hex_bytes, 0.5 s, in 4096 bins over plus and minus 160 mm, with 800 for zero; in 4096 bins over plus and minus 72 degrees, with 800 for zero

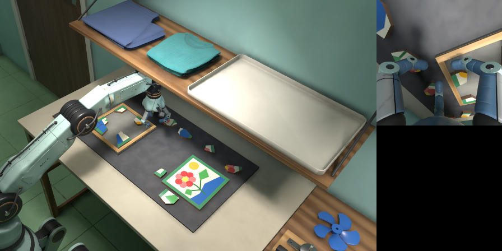R -69 1133 1209, -1 100 1, -100 -1 9, 49, tips 0 -32 133, 29 16 134, -28 16 134. Base. Camera 1178, 5 69 72, 100 -7 0

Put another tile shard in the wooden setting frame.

800800800800800800A7A80080080080080080080080080085C6E5800
